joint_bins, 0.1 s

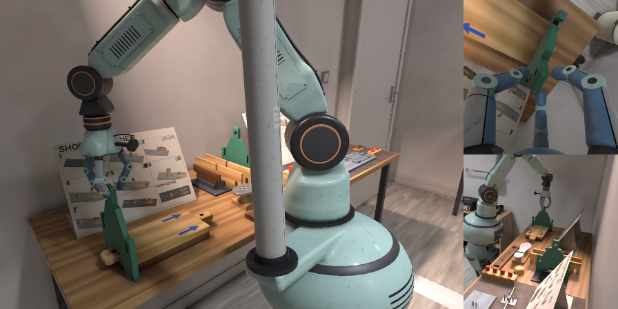R joints -45 22 104 -6 50 -40, 332 335 219, -1 -1 -100, 2 100 -1, 36, tips 0 -27 146, 22 13 146, -22 13 146. Torso joints 299. Base. Camera -367 546 510, 72 -63 -30, -66 -75 -1

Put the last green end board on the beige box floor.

133 121 128 128 134 137 65 128 128 128 128 128 128 128 128 128 128 128 128 128
